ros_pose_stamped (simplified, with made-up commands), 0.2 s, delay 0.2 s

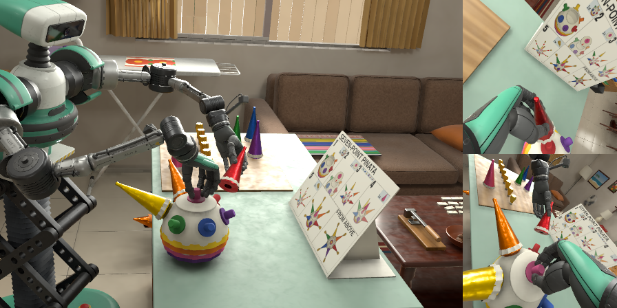R 596 -140 187, 0 0 -100, 40 92 0, 14, tips 16 32 124, 21 62 125, 4 60 125, -12 57 121, -28 59 109. L 652 80 187, 36 -88 -32, -43 -46 78, 25, tips 15 -25 124, 21 -63 125, 4 -68 125, -12 -59 121, -28 -61 109. Base. Camera 977 -1318 801, -22 90 -37, 96 27 7
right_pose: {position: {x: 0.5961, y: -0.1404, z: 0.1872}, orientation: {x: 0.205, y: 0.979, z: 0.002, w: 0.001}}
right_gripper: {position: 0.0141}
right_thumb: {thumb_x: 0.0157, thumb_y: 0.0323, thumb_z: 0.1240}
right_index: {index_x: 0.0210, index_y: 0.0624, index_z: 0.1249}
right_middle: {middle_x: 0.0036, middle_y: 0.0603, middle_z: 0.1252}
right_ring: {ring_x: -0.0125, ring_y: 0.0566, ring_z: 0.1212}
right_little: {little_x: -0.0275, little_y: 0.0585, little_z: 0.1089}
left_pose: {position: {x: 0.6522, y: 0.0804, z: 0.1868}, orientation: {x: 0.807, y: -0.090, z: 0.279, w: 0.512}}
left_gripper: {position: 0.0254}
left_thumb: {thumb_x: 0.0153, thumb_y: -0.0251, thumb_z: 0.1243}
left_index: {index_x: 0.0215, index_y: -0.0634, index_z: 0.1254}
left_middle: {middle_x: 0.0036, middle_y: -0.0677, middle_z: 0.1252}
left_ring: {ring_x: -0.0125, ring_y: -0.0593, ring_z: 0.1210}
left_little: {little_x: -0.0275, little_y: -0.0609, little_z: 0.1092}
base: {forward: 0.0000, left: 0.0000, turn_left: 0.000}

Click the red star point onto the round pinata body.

right_pose: {position: {x: 0.5956, y: -0.1405, z: 0.1878}, orientation: {x: 0.239, y: 0.971, z: 0.001, w: 0.000}}
right_gripper: {position: 0.0005}
right_thumb: {thumb_x: 0.0140, thumb_y: 0.0450, thumb_z: 0.1195}
right_index: {index_x: 0.0203, index_y: 0.0545, index_z: 0.1227}
right_middle: {middle_x: 0.0038, middle_y: 0.0556, middle_z: 0.1233}
right_little: {little_x: -0.0274, little_y: 0.0591, little_z: 0.1089}
left_pose: {position: {x: 0.6455, y: 0.0377, z: 0.1814}, orientation: {x: 0.783, y: -0.092, z: 0.271, w: 0.552}}
left_gripper: {position: 0.0108}
left_thumb: {thumb_x: 0.0171, thumb_y: -0.0450, thumb_z: 0.1186}
left_index: {index_x: 0.0207, index_y: -0.0514, index_z: 0.1215}
left_middle: {middle_x: 0.0043, middle_y: -0.0606, middle_z: 0.1228}
left_ring: {ring_x: -0.0123, ring_y: -0.0582, ring_z: 0.1206}
